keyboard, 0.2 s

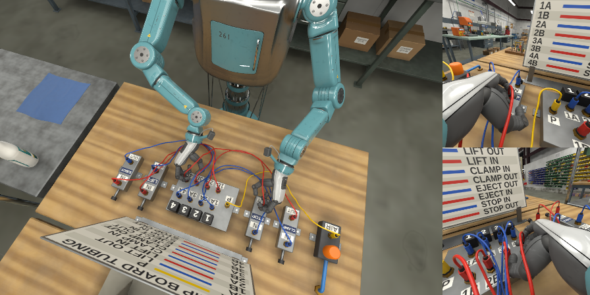R -102 743 216, 32 69 -65, -90 0 -45, 11, tips 18 28 106, 19 65 107, 6 43 73. L 117 737 136, -69 69 -22, -29 0 96, 12, tips 17 -28 106, 19 -65 107, 6 -43 73. Base. Camera 806, 0 91 42, 100 0 0

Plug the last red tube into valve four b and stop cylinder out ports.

R> z3 thumb 0 -2 0 index -1 3 0 middle 1 0 1 L> r1 z3 thumb 0 1 0 index -2 -2 1
